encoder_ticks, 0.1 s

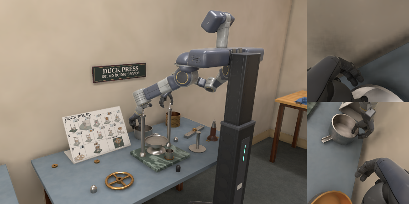R joints 22 62 -58 50 71 -79 -58, 599 -140 188, -5 -18 -98, 25 95 -19, 64, tips 15 7 125, 23 87 126, 6 86 125, -10 40 66, -22 39 60. L joints 20 60 -96 48 47 -48 55, 616 146 46, -18 -3 -98, -97 -14 19, 27, tips 15 -26 124, 24 -67 125, 6 -68 125, -10 -40 66, -21 -39 60. Torso joints 656. Base. Camera -728 1088 740, 74 -61 -28, -63 -78 2
2303,2750,1386,2621,2852,1150,1389,64,15,7,125,23,87,126,6,86,125,-10,40,66,-22,39,60,2278,2730,956,2592,2579,1498,2670,27,15,-26,124,24,-67,125,6,-68,125,-10,-40,66,-21,-39,60,656,0,0,2048

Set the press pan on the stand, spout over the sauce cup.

2303,2750,1386,2621,2852,1150,1389,64,16,7,125,23,87,126,6,86,125,-10,40,66,-22,39,60,2278,2729,956,2591,2579,1499,2670,19,15,-30,124,24,-64,125,6,-64,125,-10,-40,66,-21,-39,60,656,0,0,2048
